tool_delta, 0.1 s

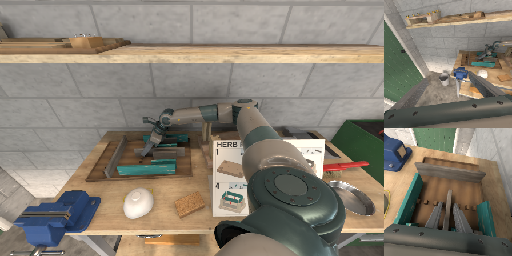R -260 561 580, -58 82 -2, -4 -1 100, 34. L -425 95 -151, -35 55 76, 92 2 40, 128. Base. Head -49 35. Camera 1491, 0 57 82, 100 0 0

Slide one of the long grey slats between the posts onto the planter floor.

R500500500500500500466 L500500500 B500500500 E501500
